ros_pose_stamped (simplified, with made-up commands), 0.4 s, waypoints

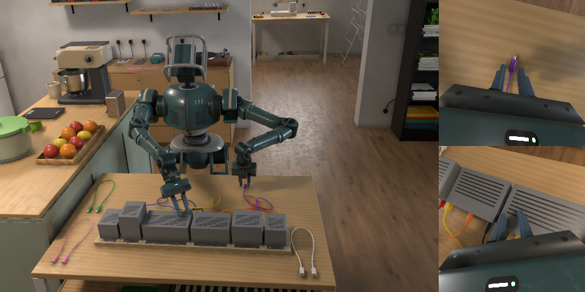R 704 65 106, 52 36 -77, 54 -84 -2, 25. L 363 291 27, -25 2 -97, 7 100 0, 25. Base. Camera 1986 354 1020, -89 -10 -44, -9 100 -4
right_pose: {position: {x: 0.7044, y: 0.0648, z: 0.1057}, orientation: {x: -0.904, y: -0.265, z: -0.319, w: 0.103}}
right_gripper: {position: 0.0246}
left_pose: {position: {x: 0.3625, y: 0.2914, z: 0.0268}, orientation: {x: -0.036, y: -0.991, z: -0.004, w: 0.126}}
left_gripper: {position: 0.0252}
base: {forward: 0.0000, left: 0.0000, turn_left: 0.000}

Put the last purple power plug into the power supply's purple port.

right_pose: {position: {x: 0.7047, y: 0.0649, z: 0.0860}, orientation: {x: -0.908, y: -0.264, z: -0.306, w: 0.107}}
right_gripper: {position: 0.0250}
left_pose: {position: {x: 0.3617, y: 0.2913, z: 0.0143}, orientation: {x: -0.036, y: -0.991, z: -0.003, w: 0.128}}
base: {forward: 0.0000, left: 0.0002, turn_left: 0.000}
